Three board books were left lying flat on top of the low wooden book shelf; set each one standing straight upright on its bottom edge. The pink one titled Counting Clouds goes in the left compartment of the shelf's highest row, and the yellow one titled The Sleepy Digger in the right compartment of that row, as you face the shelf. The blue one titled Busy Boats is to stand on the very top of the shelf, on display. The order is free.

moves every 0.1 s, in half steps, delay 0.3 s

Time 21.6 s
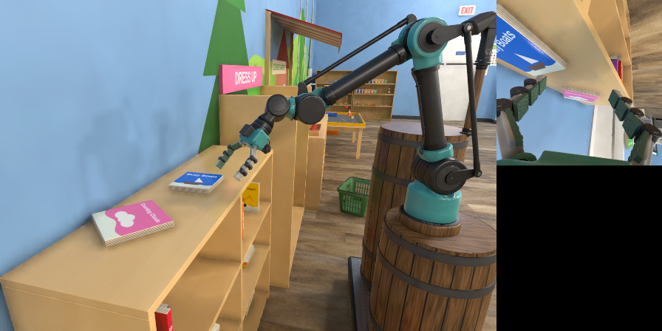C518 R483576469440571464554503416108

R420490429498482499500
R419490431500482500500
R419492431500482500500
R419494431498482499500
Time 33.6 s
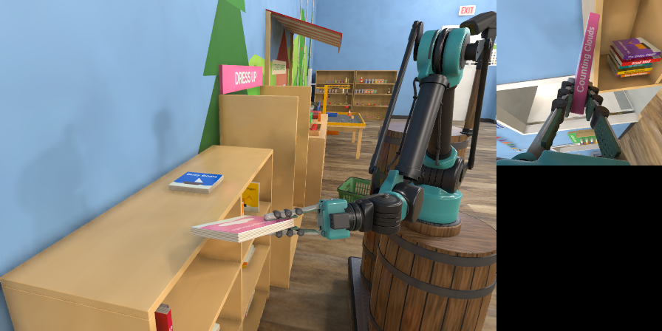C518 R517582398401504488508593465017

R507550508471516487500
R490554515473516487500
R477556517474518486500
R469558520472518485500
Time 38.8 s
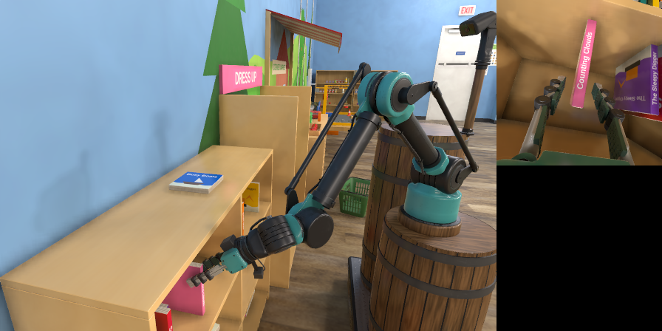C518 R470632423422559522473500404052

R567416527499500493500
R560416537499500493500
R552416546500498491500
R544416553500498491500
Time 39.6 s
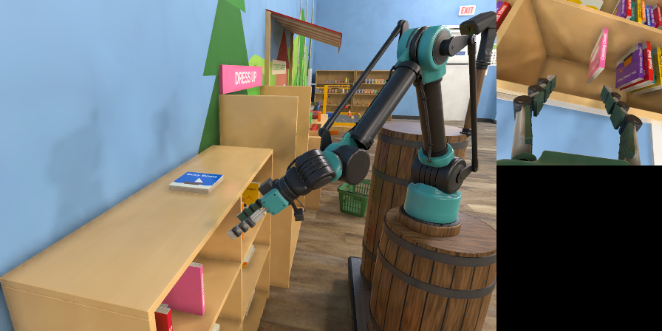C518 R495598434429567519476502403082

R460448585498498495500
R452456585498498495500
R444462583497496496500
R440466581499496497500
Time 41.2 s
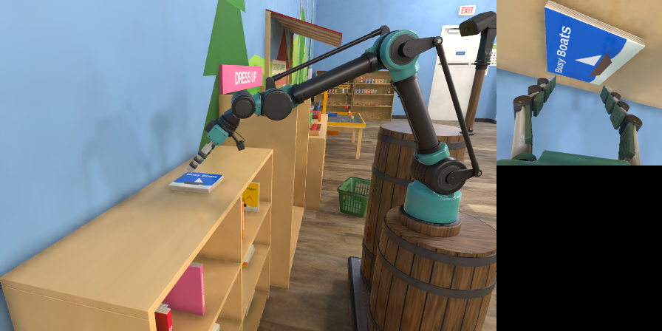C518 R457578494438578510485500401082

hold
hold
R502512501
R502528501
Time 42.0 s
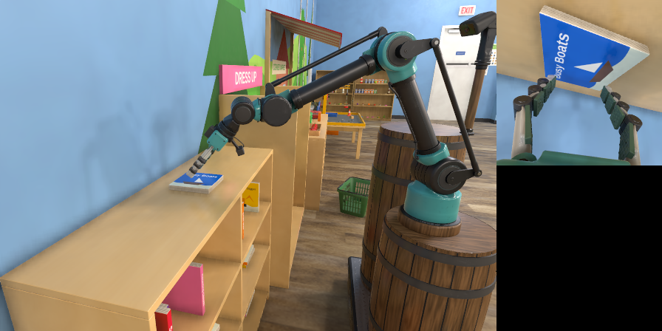C518 R457582494438578510485500401082

R518506505500504500500
R533502511498510499500
R547502519498514499500
R562502524501518498500
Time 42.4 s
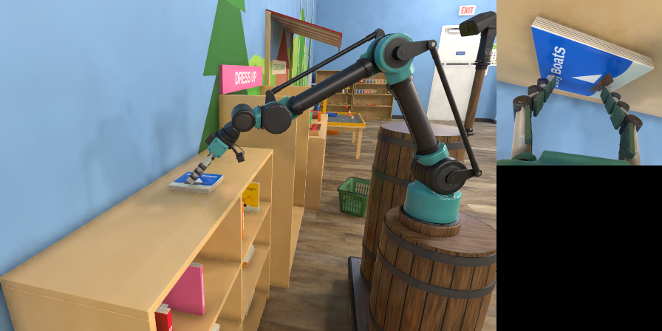C518 R457587494437577510485500401082

R578502529501522498497
R587502533501526498496
R587502533501526498509
R581502530499524497500
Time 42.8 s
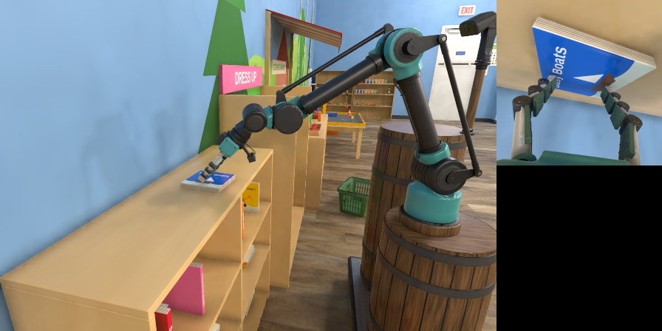C518 R469587498439577517473500404082

R572504527499522497500
R562504524499520497500
R550502520499516497500
R539502517501512498500
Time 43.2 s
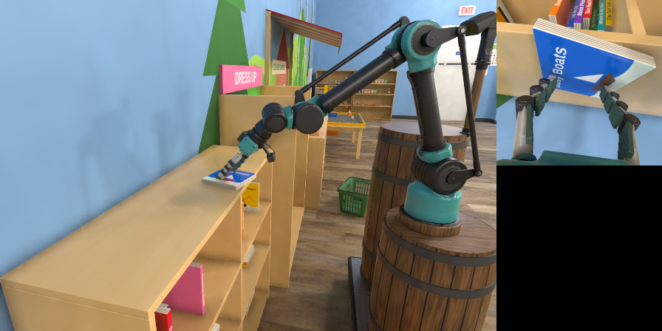C518 R487587505443577528456500410079

R522502510
hold
R505502503501502498500
hold
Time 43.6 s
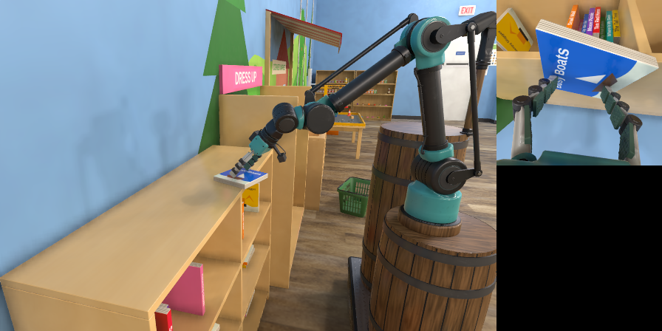C518 R496587508446577533447500415082

hold
R507480504498502499533
R511460506493502501500
R517462507485502508500
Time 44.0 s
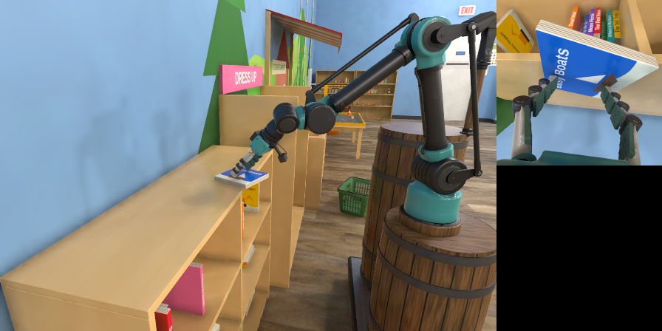C518 R496587508446577533447500415082

R524476511479502514500
R529488513474504515500
R532494513470504518500
R533498511470504518500
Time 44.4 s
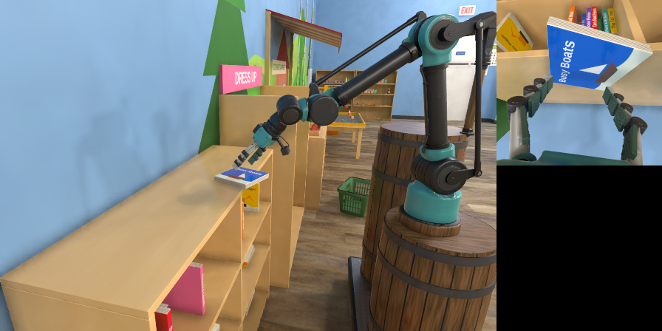C518 R499581509443578528446491416095

R532502508470504518500
R528504506469506520500
R527504505469506520500
R528506504468506517500
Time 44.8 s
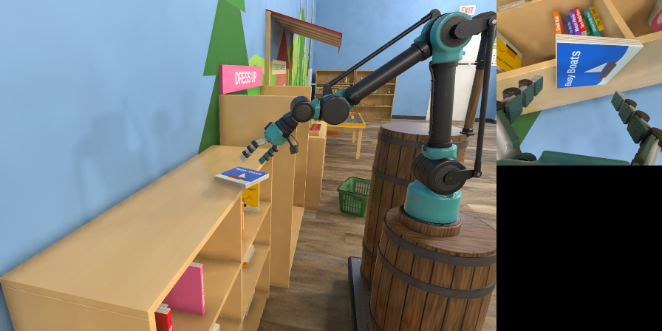C518 R504580512435575515446469422116

R527508501470504518500
R525506500470506518500
R525506500470506518500
R525506500470506518500
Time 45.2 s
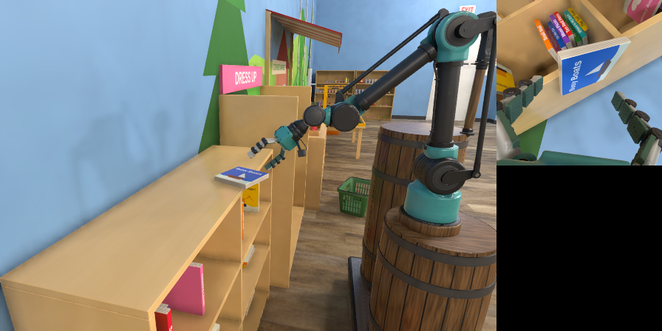C518 R511583513424565499450441437116

R523506499469506520500
R522506498469506520500
R521504500470506518500
R517502498470506518500
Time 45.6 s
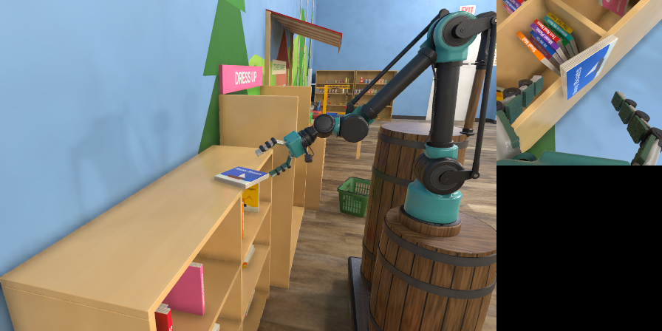C518 R516585512415552489457421456116

R514502496470506518500
R505500496473504517500
R497498494478504515500
R483496493482504513500
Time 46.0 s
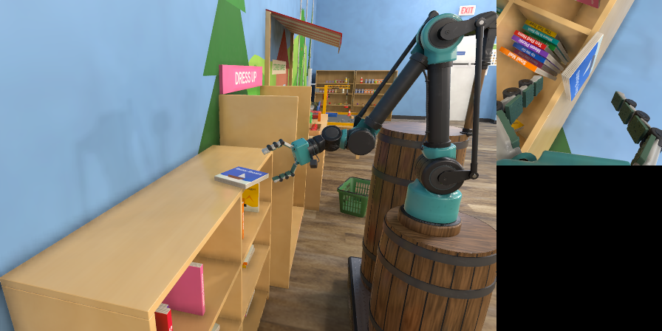C518 R520586512408535483469408478116

R471496491486502513500
R466496491493500510500
R470496493
R481496497
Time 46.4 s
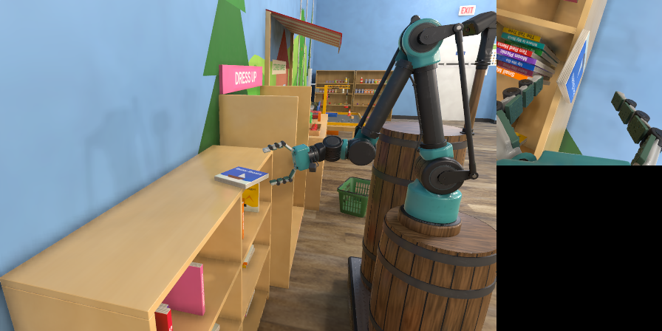C518 R518586511404523482478403494116

hold
hold
hold
R503498499499500502460
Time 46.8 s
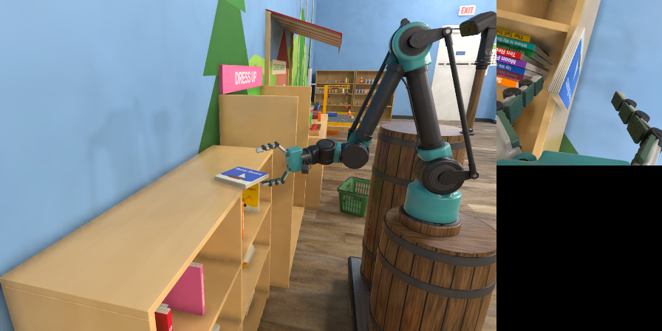C518 R511586509403518481482402497116

R503498499499500502460
R502496501500500500460
R502496501
R502498501500500500460
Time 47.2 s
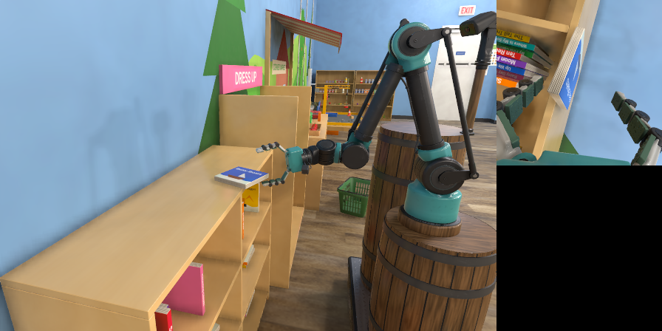C518 R512586509403517481483402497116

R503498499500500500460
R503496499500500500460
R502496501500500500460
R502498501500500500460
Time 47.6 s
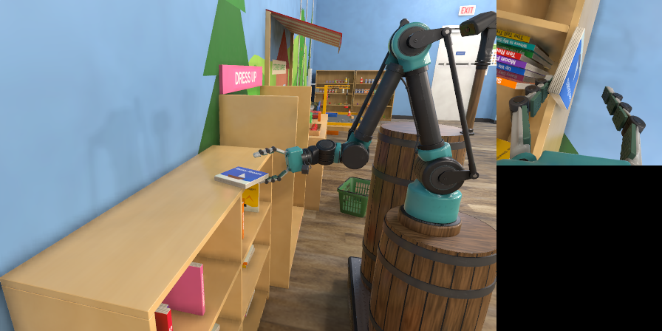C518 R512586509403518481483402497080

R502498501500500500460
R502496501500500500471
hold
hold
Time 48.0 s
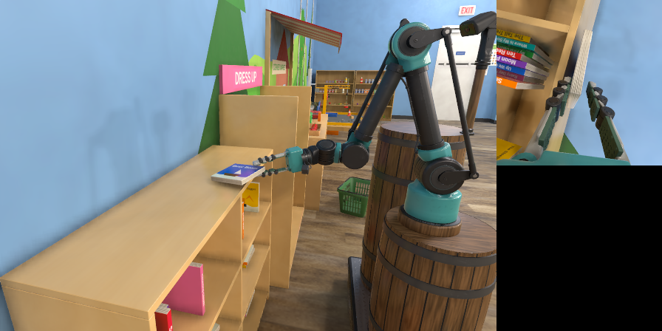C518 R512586509403518481482402497022

hold
hold
hold
R503478499
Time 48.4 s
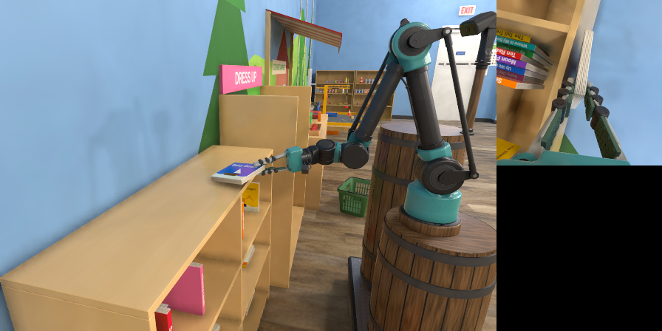C518 R512586509403518481482402497017

R502460501502498501500
R497452501507492504500
R490452501515486506500
R485458503520482509500
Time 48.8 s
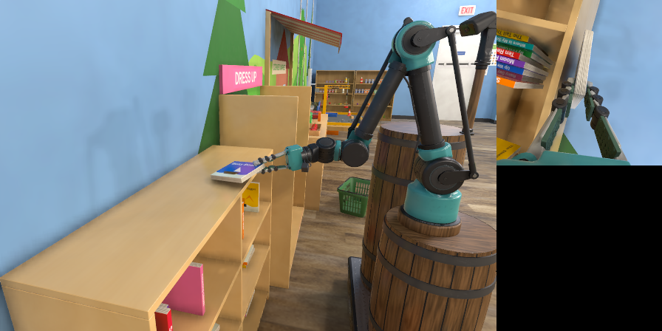C518 R511583509404519481481402497017

R482464504522478510500
R479470505524476511500
R481474506525476509500
R483478507525476509500
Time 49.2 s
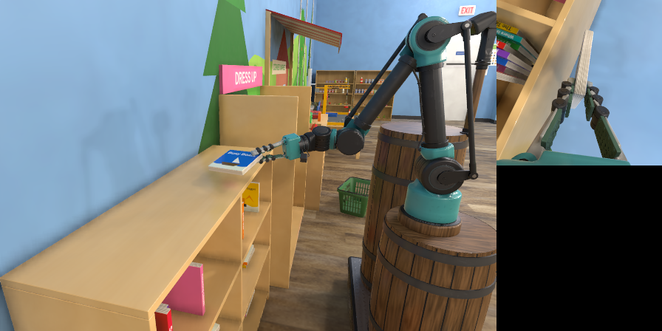C518 R509574509406519472486403482017

R483480507524476511500
R481482506523476512500
R481482506524474511500
R482482508524474511500
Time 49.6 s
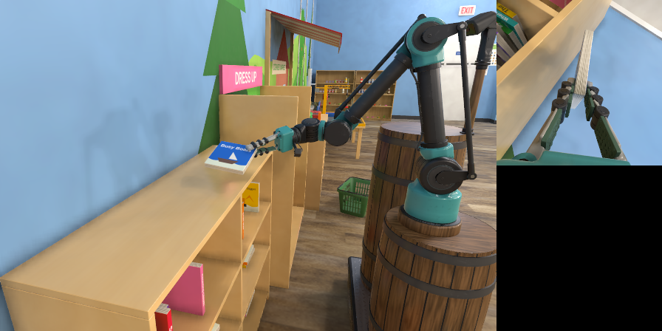C518 R504570511412521457497408462017

R484484509523476512500
R483484507523476512500
R482484508522476510500
R484484509522474510500
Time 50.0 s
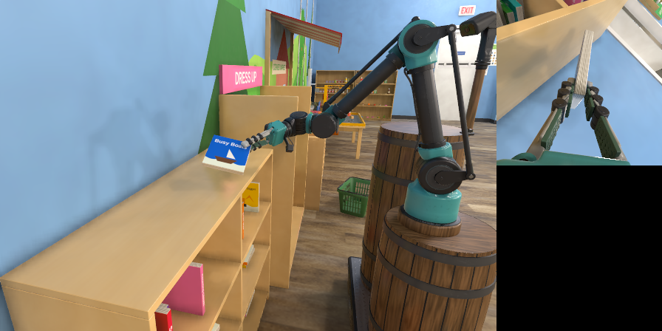C518 R500567512419524446510416448017

R484486509523474512500
R482486508523476512500
R484486509521476511500
R484486509521474511500
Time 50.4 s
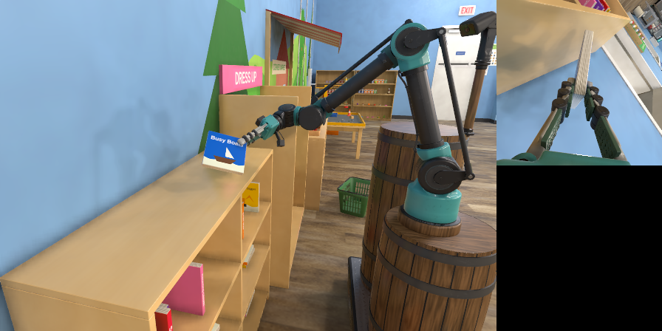C518 R495564514431530434530429436017

R484486509521474511500
R484486509521476511500
R484488512521476511500
R484488512521474511500
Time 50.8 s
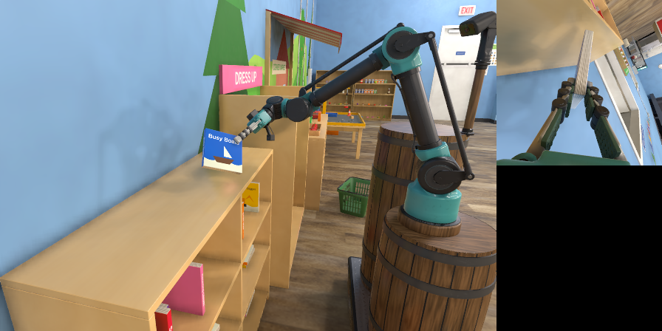C518 R491562516442538428548444432017

R485488510521474511500
R484488509521474511500
R485490510521474511500
R485490510519476510500
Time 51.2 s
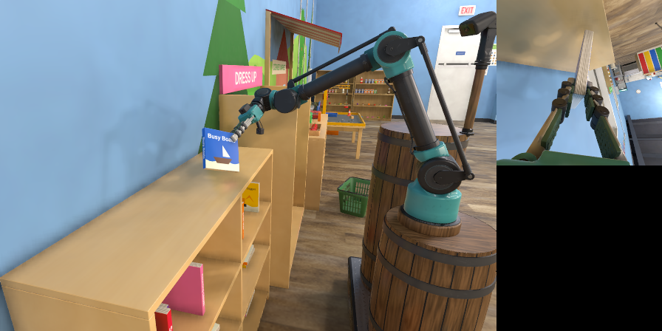C518 R487560519454547425565460436017

R487490511519478510500
R490492510516480509500
R492494507512484507500
R495494504506492506500
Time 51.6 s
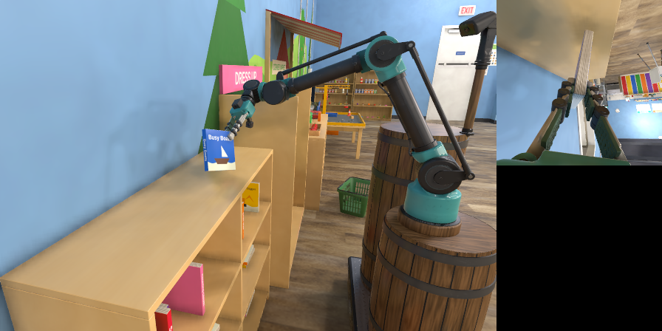C518 R483558521465557425580476445017

R499496502501498503500
hold
R503496499
hold
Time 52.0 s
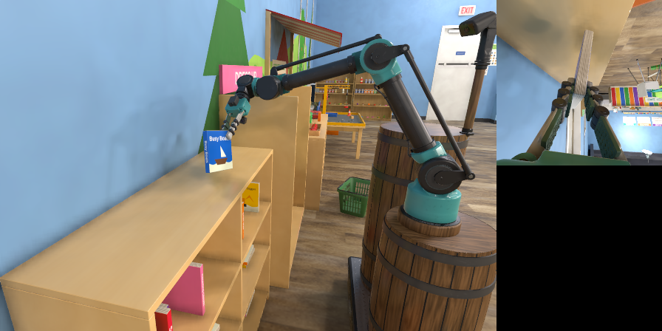C518 R482558522470561427586484451017

hold
R498494504504494502500
R494494506509488505500
R494496506512486507500
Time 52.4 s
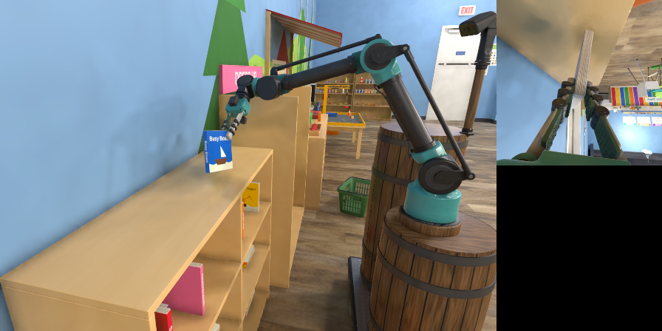C518 R482558522470561427586484451017

R494496506512484507500
R492496507512482507500
R491500509512484507500
R493500508511486506500
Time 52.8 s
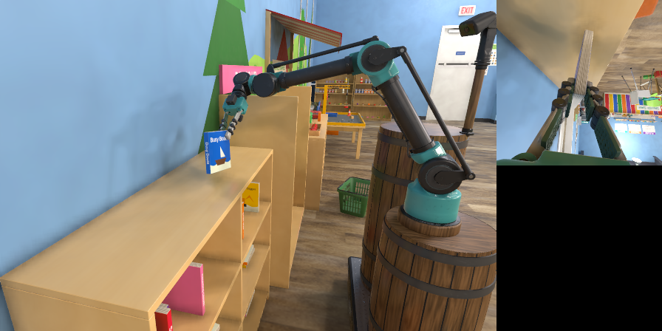C518 R480558523474566430590490458017

R494500506511488506500
R495508504509490505500
R498516504505492503500
R501520503
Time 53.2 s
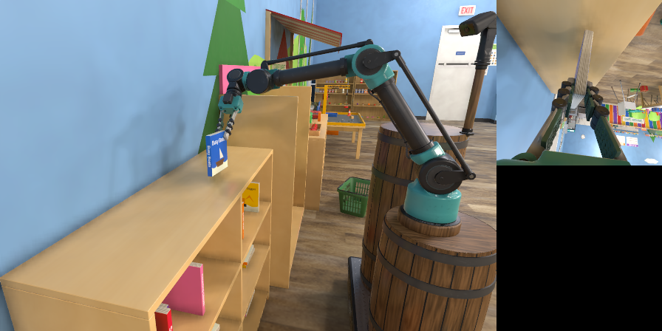C518 R478558525480572433595497469017

R502522501
R503518499
R503512499
hold
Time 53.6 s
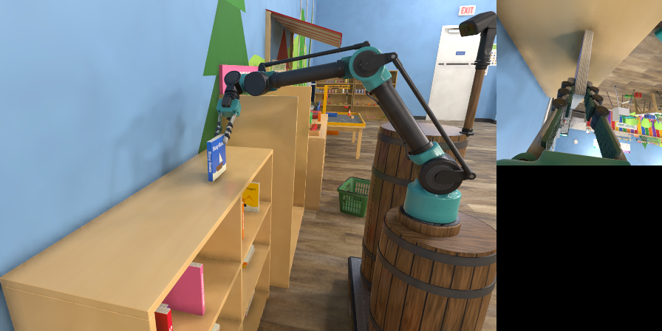C518 R477563525482574435596500473017

hold
R502510501501500498540
R502510501503500499540
R502510501503500499540
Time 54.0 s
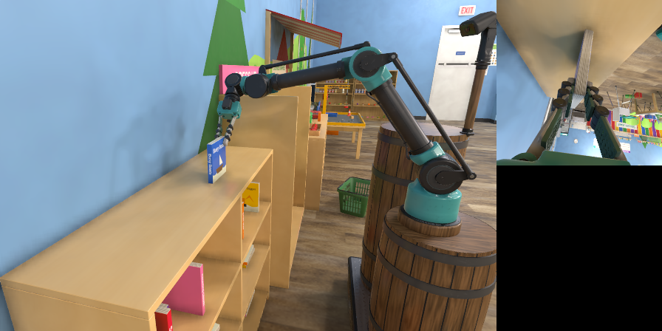C518 R477564525482574435596500473017

R501506498501500498540
R503496499500500500540
R504494500500500500531
hold
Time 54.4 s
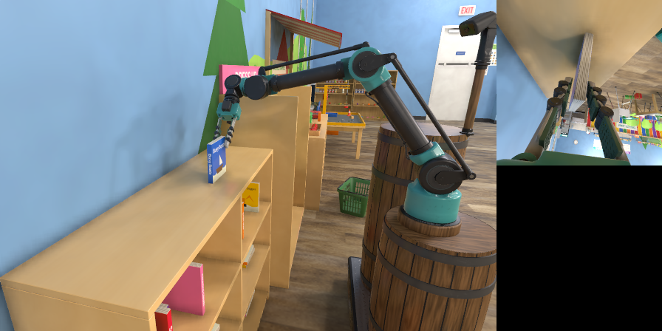C518 R477566525482574436596500473033

hold
R502498501
hold
R503494504
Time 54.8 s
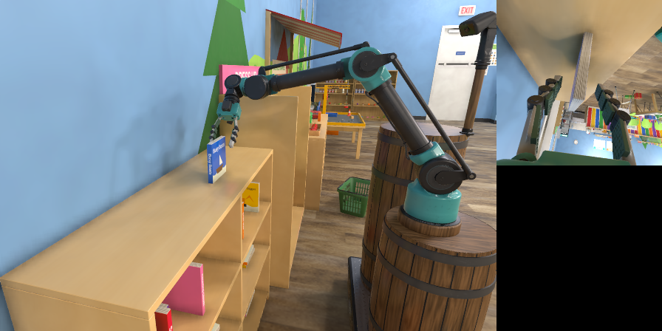C518 R477566525482574436596500473068

R506480515
R510464528
R514450542
R515438552
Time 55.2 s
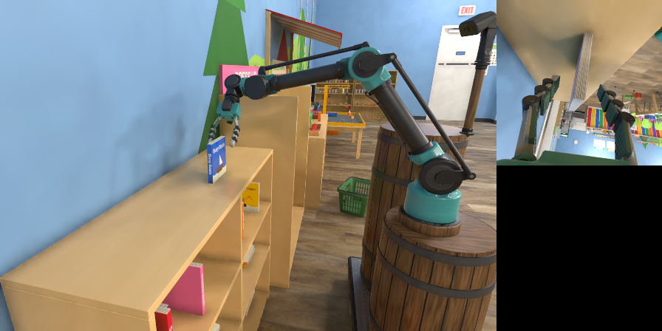C518 R477565526482574436596500473070

R520428559
R526424562
R537426558
R546434550
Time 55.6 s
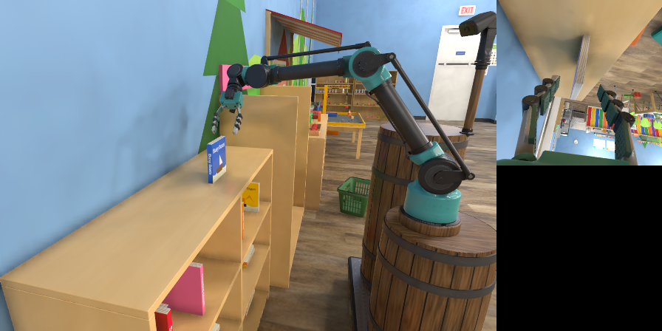C518 R480554536482575436596500473070

R554448531
R558464515
R554478502
R545488497
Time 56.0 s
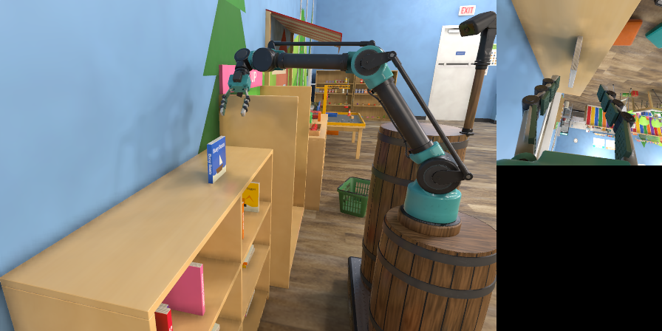C518 R487540547482575436596500473070

R525494495
hold
hold
R503498499
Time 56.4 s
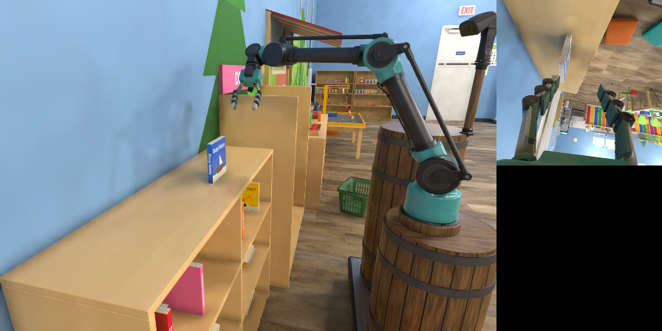C518 R499535548482574436596500473070

hold
hold
R503498499
hold
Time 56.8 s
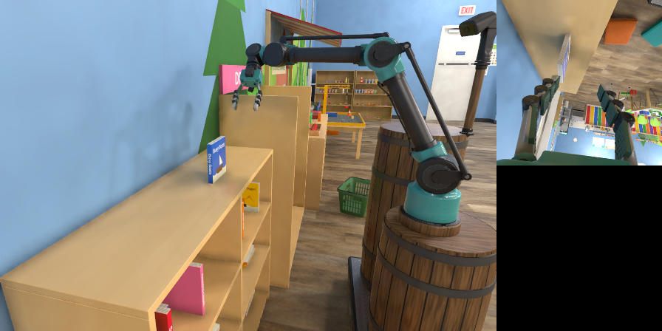C518 R499535548482574436596500473070

hold
hold
hold
hold
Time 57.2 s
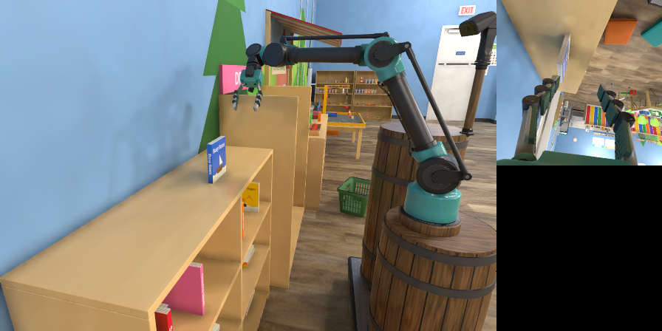C518 R499535548482574436596500473070

hold
hold
hold
hold
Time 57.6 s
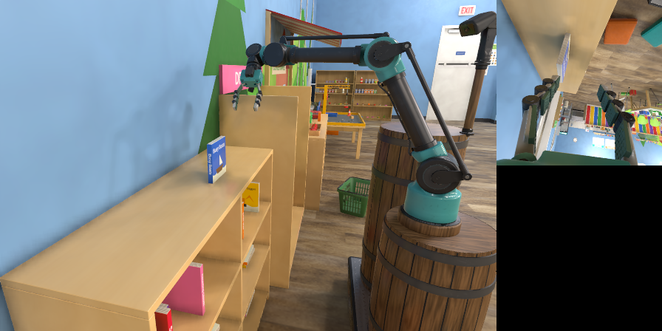C518 R499535548482574436596500473070

hold
hold
hold
hold
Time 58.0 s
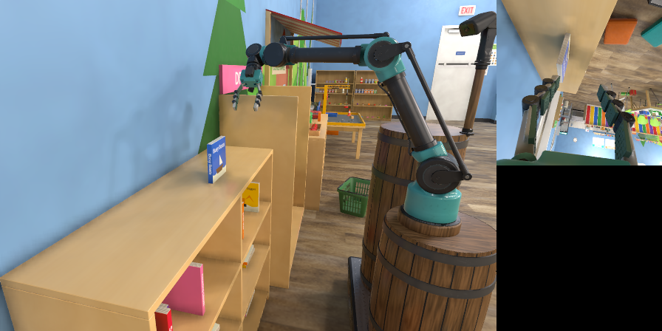C518 R499535548482574436596500473070

hold
hold
hold
